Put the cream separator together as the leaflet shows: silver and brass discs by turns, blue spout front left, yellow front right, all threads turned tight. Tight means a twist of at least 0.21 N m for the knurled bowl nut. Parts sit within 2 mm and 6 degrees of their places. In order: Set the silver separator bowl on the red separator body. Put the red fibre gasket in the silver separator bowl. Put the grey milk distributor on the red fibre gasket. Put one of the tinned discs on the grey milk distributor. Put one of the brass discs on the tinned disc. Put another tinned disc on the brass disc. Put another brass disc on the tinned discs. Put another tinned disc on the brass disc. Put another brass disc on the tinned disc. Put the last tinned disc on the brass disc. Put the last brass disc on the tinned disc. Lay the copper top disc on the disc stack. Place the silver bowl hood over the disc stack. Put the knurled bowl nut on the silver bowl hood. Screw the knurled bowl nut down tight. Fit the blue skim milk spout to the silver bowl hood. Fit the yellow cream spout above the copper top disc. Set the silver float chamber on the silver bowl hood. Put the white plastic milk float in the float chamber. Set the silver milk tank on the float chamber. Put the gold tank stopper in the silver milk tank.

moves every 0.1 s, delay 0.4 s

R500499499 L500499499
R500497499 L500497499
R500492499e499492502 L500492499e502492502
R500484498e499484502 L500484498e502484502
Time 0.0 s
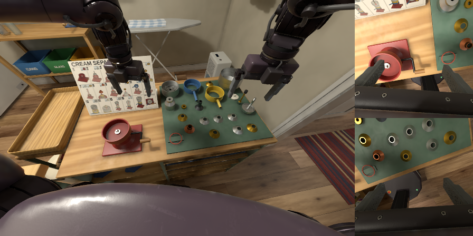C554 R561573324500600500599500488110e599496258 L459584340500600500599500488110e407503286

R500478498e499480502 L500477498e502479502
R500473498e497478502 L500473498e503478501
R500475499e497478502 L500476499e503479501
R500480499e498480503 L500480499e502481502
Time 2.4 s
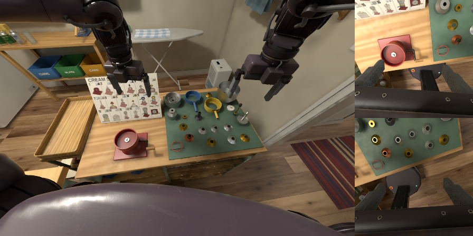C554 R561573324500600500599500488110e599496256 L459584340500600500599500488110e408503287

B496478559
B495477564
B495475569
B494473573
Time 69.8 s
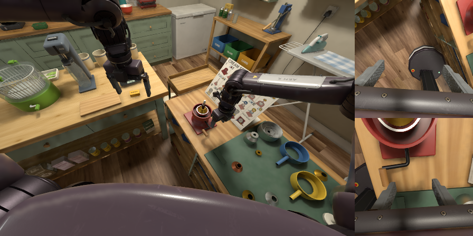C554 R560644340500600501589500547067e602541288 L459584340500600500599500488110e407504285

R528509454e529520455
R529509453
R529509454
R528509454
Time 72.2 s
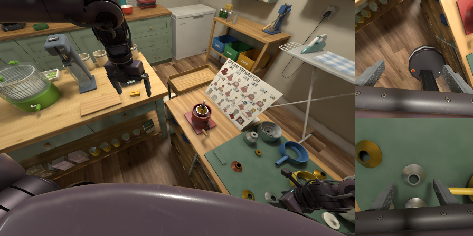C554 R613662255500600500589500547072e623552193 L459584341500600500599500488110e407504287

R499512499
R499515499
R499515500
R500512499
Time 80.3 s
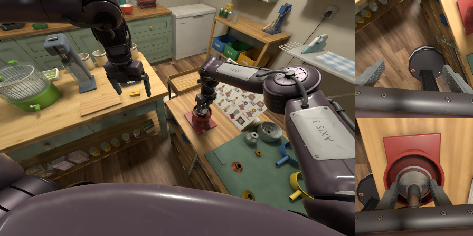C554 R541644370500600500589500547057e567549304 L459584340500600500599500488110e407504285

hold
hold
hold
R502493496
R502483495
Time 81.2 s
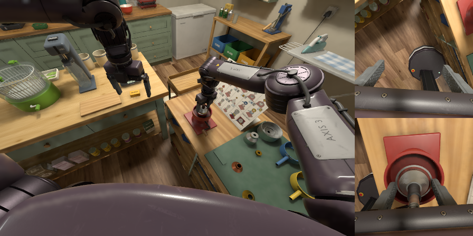C554 R541643370500600500588500547067e568548303 L459584340500600500599500488110e407504285

R520509450e545499481
R520510450e540501480
R520511449500500500505e535502479
R520511449
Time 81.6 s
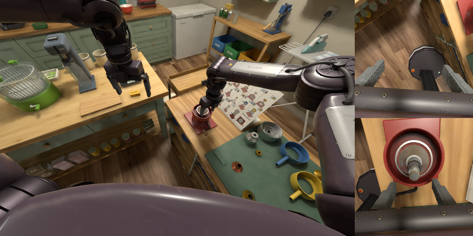C554 R546640358500600500589499547067e581542300 L459584340500600500599500488110e407504285

R520510450499500500500
R520510450
R520511450e528504472
R519511450e526510470
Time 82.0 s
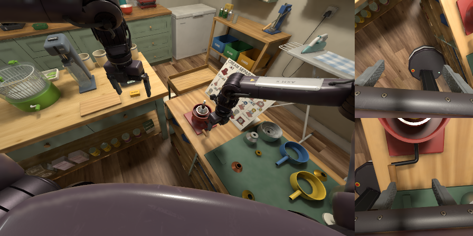C554 R555645336500600501589499546067e600541290 L459584340500600500599500488110e407504286

R519510450e528516464
R520510450
R520510450e524515456
R519511450e520516452
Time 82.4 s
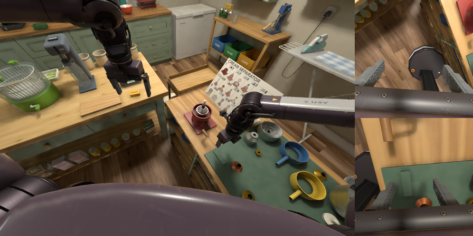C554 R564650314500600501589500546072e614543278 L459584340500600500599500488110e407504286

R519511450e518515447
R520510450
R520510451
R519511451
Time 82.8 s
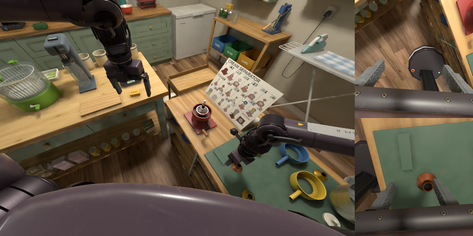C554 R572654292500600500589500546072e626550259 L459584340500600500599500488110e407504286

R517509455
R514507464e494494452
R508504477e495493472
R503502490
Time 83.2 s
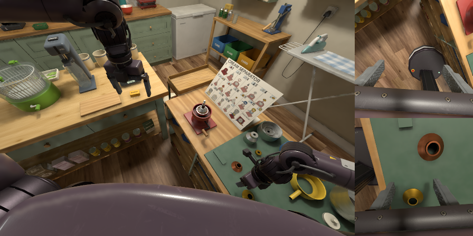C554 R581659271500600500589500546072e632555233 L459584340500600500599500488110e407504286

hold
hold
R500499499
hold
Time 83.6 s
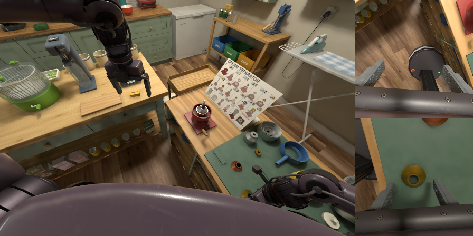C554 R586662258500600500589500546072e630553211 L459584341500600500599500488110e407504287

hold
hold
hold
R498500501
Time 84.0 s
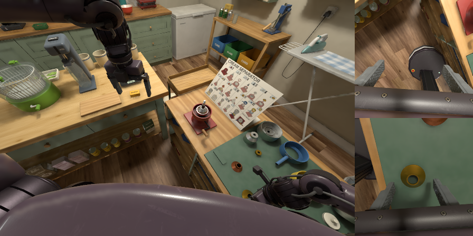C554 R587662257500600500589500546072e630553210 L459584341500600500599500488110e407504286

hold
R499499499
hold
hold
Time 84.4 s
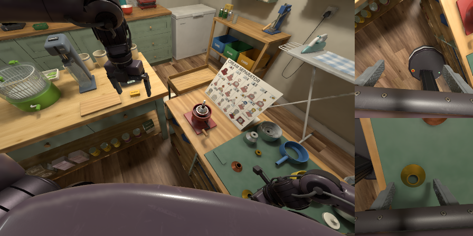C554 R587662257500600500589500546072e630553210 L459584341500600500599500488110e407504287

R499506499
R499513499
R499516499
R499515499
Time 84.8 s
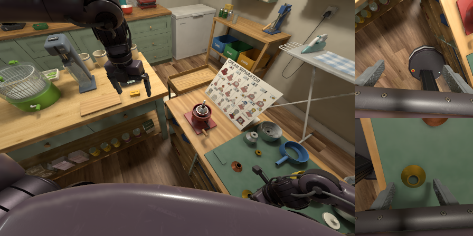C554 R586662258500600500589500546072e630553211 L459584341500600500599500488110e407504287

R499512499
R499509498
R499505499
hold
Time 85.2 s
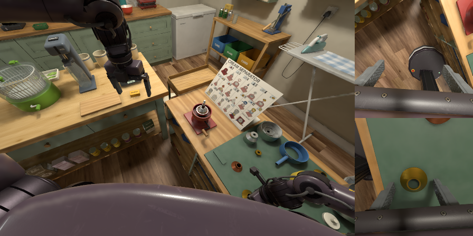C554 R586668257500600500589500546072e631554215 L459584341500600500599500488110e407504287

R500501499
hold
R499501499
R499500499500500500476
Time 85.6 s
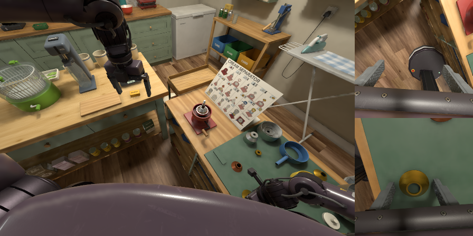C554 R586672257500600500589500546072e632555219 L459584341500600500599500488110e407504287

R499500499
hold
hold
hold
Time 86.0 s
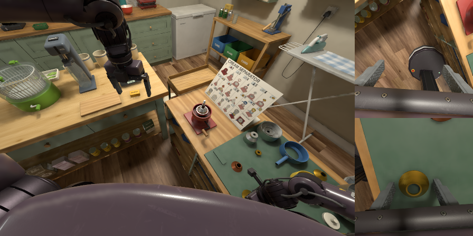C554 R586672257500600500589500546071e632555219 L459584341500600500599500488110e407504287

hold
hold
R500500500500500500490
hold
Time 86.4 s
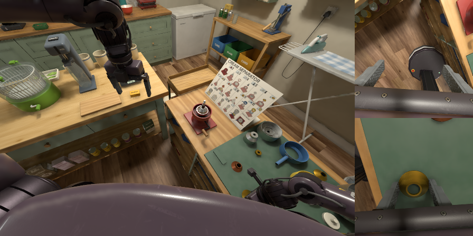C554 R586672257500600500589500546055e632555219 L459584341500600500599500488110e407504287

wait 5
R498490503
R495480509
R489477523
R484478537
R481478545
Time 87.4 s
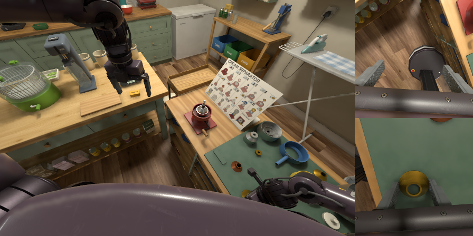C554 R586672258500600500589500546055e632555219 L459584341500600500599500488110e407504287

R480479547
R480479546
R480478545
R481477545
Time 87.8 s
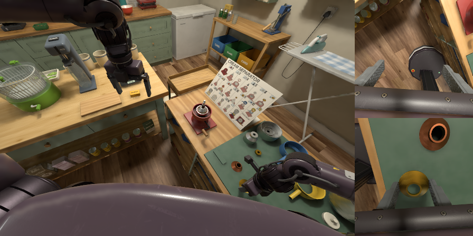C554 R581662271500600500589500546055e632556227 L459584341500600500599500488110e407504287

R481477546
R480478546e480488545
R479479546e477478543
R480478546e474474540
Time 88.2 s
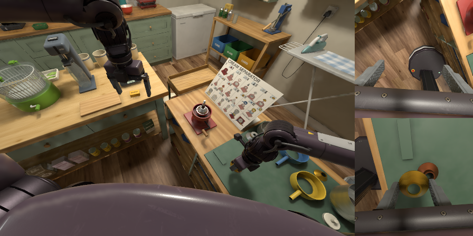C554 R573652291500600500589500546055e630556250 L459584340500600500599500488110e407504286

R481478546e470475537
R481478546e469478533
R481478546e466477530
R481478546e464480528
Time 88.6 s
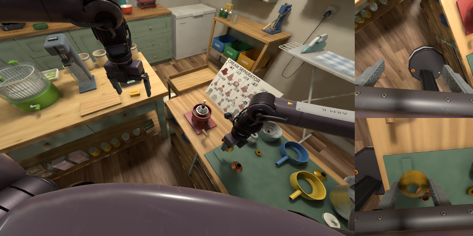C554 R564643312500600500589500546055e621550269 L459584340500600500599500488110e407504286

R481478546e463488526
R481478545e459486524
R481478545e455485522
R481480547e450492522
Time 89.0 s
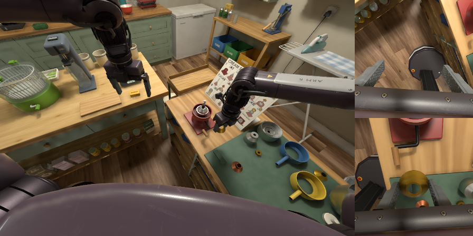C554 R556633333500600499589500546055e608539284 L459584340500600500599500488110e407504286

R482484546
R485492538
R489499529
R495500515
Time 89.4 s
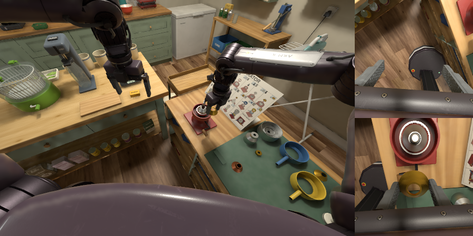C554 R547624354500600499589500546055e590532294 L459584340500600500599500488110e407504285

R499499503
R502499498
hold
hold
